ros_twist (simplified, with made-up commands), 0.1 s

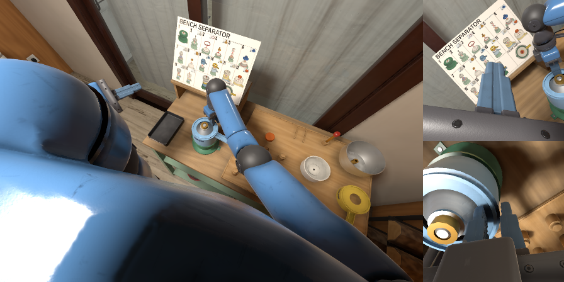R 504 220 173, -2 0 -100, 87 -50 -1, 20. L 323 410 483, 92 -33 -21, -38 -63 -67, 0. Base. Camera 86 28 882, 40 20 -90, 45 -89 0

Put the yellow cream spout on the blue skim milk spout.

right_twist: {linear: {x: 0.001, y: 0.003, z: 0.035}, angular: {x: 0.00, y: 0.00, z: 0.00}}
right_gripper: {position: 0.020}
left_twist: {linear: {x: 0.000, y: 0.000, z: 0.000}, angular: {x: 0.00, y: 0.00, z: 0.00}}
left_gripper: {position: 0.000}
cmd_vel: {linear: {x: 0.000, y: 0.000}, angular: {z: 0.00}}
